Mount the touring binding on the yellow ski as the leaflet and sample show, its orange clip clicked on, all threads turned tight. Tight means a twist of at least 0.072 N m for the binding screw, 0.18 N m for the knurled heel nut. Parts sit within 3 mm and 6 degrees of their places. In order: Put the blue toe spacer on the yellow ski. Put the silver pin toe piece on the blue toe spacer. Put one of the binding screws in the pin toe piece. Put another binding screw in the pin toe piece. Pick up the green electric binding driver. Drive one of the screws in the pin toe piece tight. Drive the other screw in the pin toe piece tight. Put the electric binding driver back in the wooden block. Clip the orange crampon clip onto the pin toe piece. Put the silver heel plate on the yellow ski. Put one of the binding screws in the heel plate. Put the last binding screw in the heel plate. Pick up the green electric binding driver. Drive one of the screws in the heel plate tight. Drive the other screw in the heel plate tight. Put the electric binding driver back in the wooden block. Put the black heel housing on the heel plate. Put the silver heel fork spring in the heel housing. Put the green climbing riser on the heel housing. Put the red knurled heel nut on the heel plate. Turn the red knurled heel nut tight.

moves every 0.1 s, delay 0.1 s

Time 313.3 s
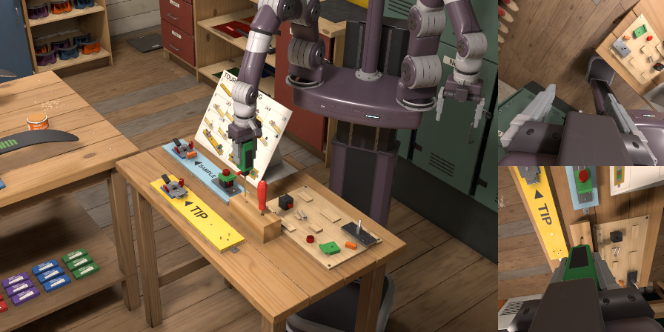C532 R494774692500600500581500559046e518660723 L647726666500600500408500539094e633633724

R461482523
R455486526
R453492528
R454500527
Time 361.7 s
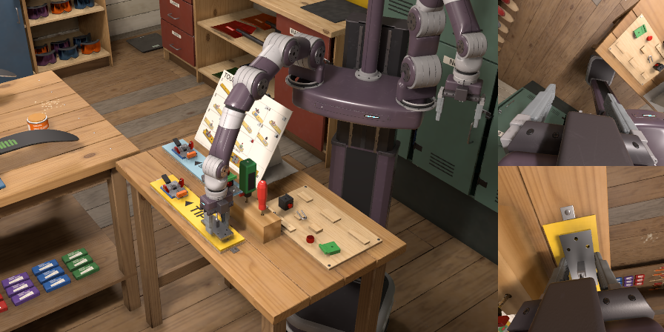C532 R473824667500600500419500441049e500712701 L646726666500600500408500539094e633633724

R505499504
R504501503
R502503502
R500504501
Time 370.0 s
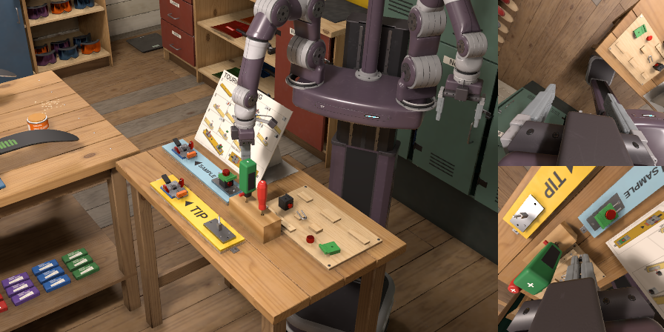C532 R493787709501600500490500599008e514667730 L647726667500600500408500539094e633633724

R455507469500506501500
R461511463500508501500
R469515459499510501500
R478524459499510501500
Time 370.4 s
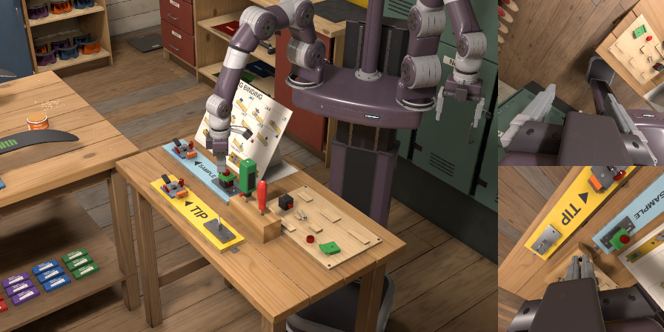C532 R475790697501600501499499600008e504676723 L646726667500600500408500539094e633633724

R486533462499510501500
R493542469499508501500
R497547478498506501500
R499545488
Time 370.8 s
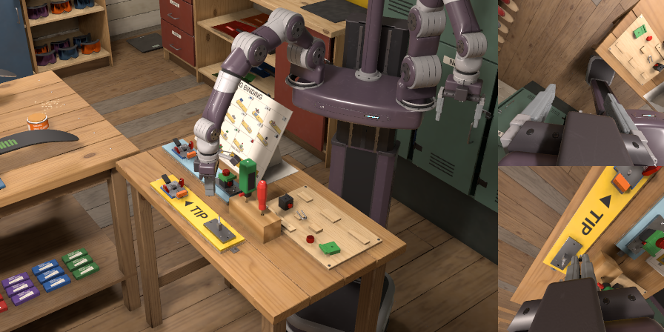C532 R468804681501600501512499599008e499693713 L646726666500600500408500539094e633633724

R500538495499502501500
R501524498
R501511499
R501504500
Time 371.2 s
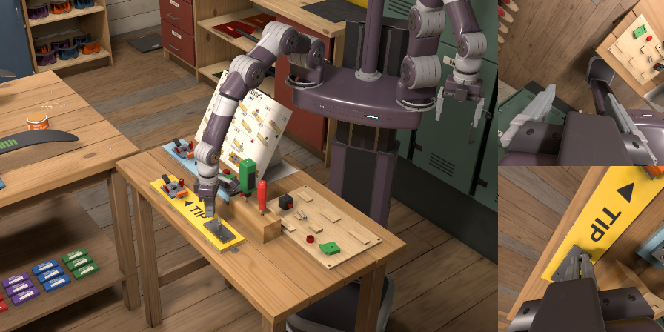C532 R467819678500600501516499599008e497708709 L646726667500600500408500539094e633633724

R501501501
hold
hold
hold
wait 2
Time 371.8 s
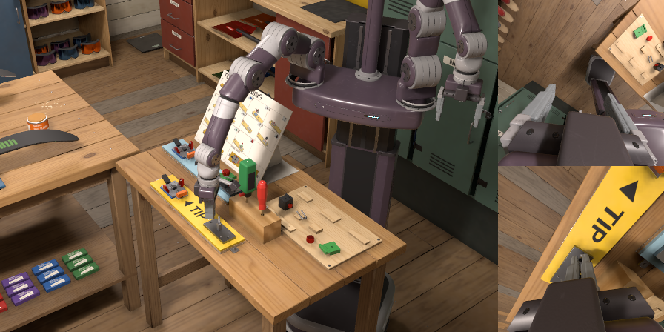C532 R467820677500600500516500599008e497709709 L646726666500600500408500539094e633633724

R501500501
R503501501
R505503500
R505503500
R504503500
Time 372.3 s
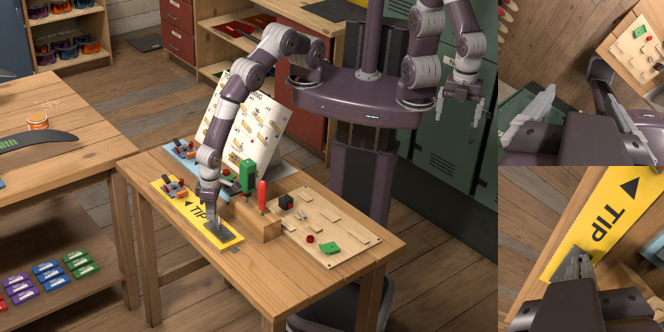C532 R468822677500600500516500599008e498709709 L646726667500600500408500539094e633633724

R502503501
R501504501
R500504501
R500504500
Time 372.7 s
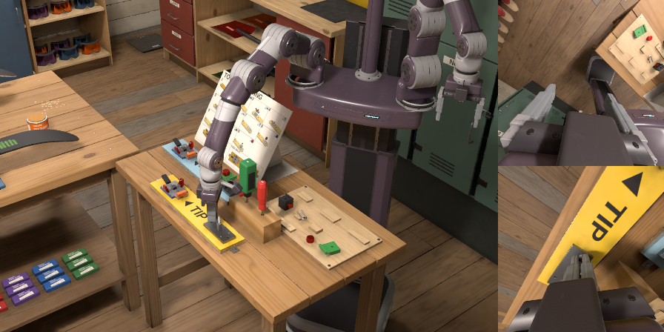C532 R469823677500600500516500599008e498711708 L646726666500600500408500539094e633633724

R500503500
R501504501
R501504501
R500502500
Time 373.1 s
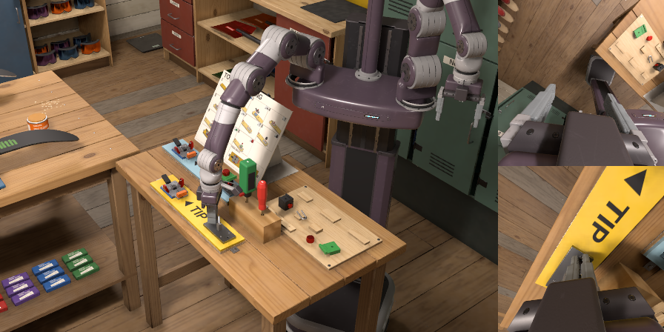C532 R469826677500600500516500599008e498713708 L646726667500600500408500539094e633633724

hold
hold
R500500500499500500510
R500500500499500500506
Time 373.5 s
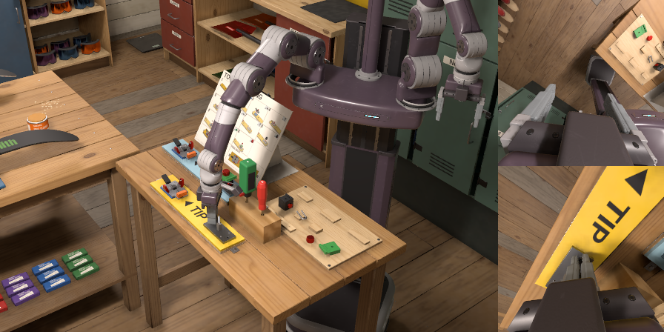C532 R469826677500600500516500599013e498713708 L647726667500600500408500539094e633633724

R501499501500500500500
R501498501
hold
hold
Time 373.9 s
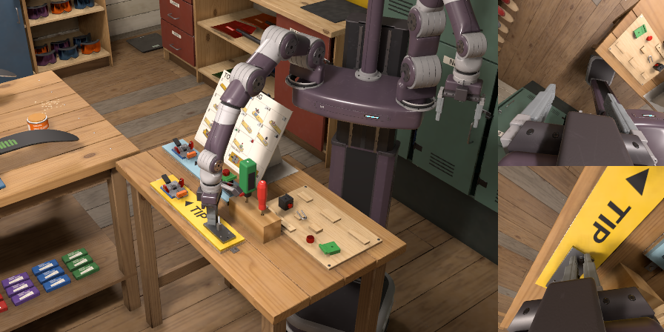C532 R469826677500600500516500599014e498713708 L646726666500600500408500539094e633633724

hold
hold
R501487501
R501473501
R501459502500499500500
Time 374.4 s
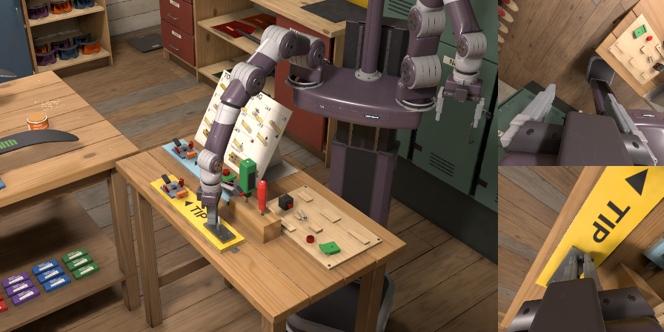C532 R469824677500600500516500599014e498711708 L646726666500600500408500539094e633633724

R501451504500498500500
R502446507500496500500
R503446511500494500500
R506448517501490499500
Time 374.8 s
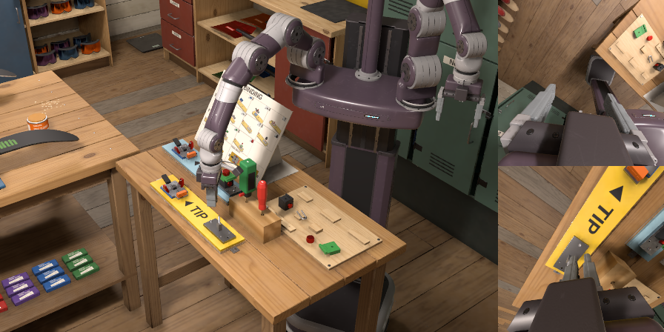C532 R469805678499600499513501599014e500694711 L646726667500600500408500539094e633633724

R507450523501485499509
R511457532501478499500
R514465540501472500500
R519477546501466500500
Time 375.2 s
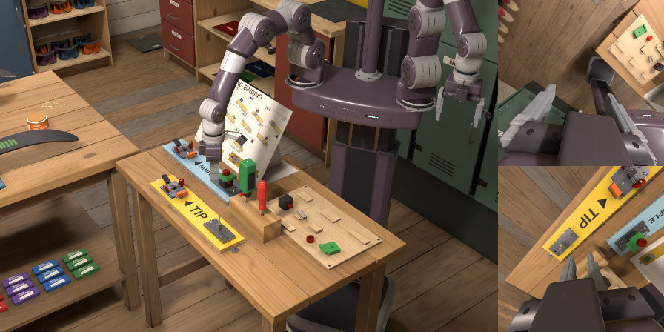C532 R472785687500600499492501600023e505675720 L646726666500600500408500539094e633633724

R522489548501461499500
R526500547501456499500
R528508542501454500500
R531513535501454500500
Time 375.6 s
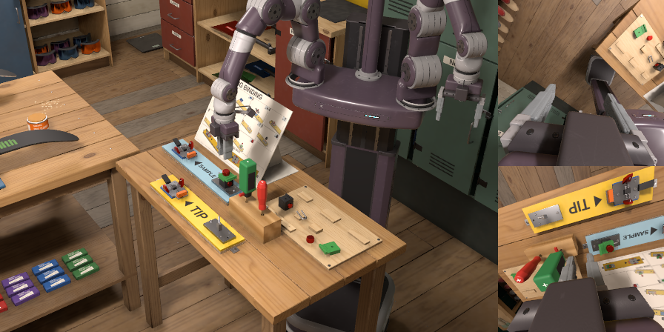C532 R481780706500600499441501581023e511665732 L647726667500600500408500539094e633633724

R533516527501454500500
R535519519501455500500
R535521512501455500500
R535523504501455500500e509514490 Le500500499
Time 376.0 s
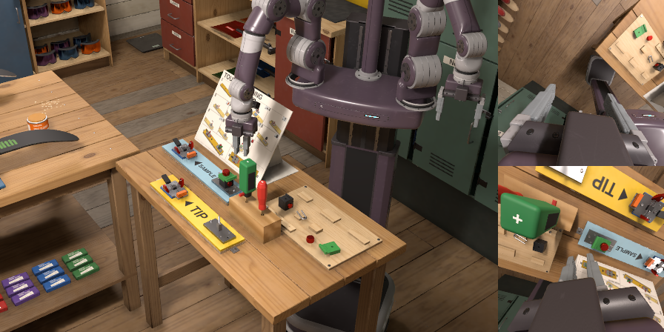C532 R494786718500600499404500527023e515664735 L647726667500600500408500539094e633633724

R534524498500455500500e509517485
R532526492500455499500e510520481 Le500500500
R530527487500455499500e514525482 Le500500499
R524529481500455500500e514528481 Le500499500
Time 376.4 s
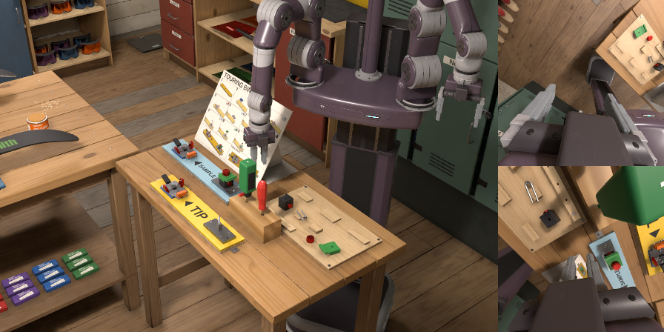C532 R508797717500600500407500462023e518671729 L647726667500600500408500539094e633633724

R519530476499455500500e511530477 Le500500499
R511533471499455500500e506533474 Le500500499
R504536468499458500500e502537474 Le500500499
R499535472499467500500
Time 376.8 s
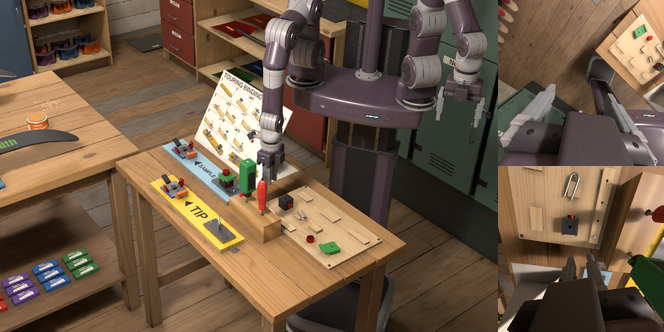C532 R516810708500600500450500413023e523684719 L647726667500600500408500539094e633632724

R496531480499478500500
R496520489499489500500
R498510496
R500503499499500500500
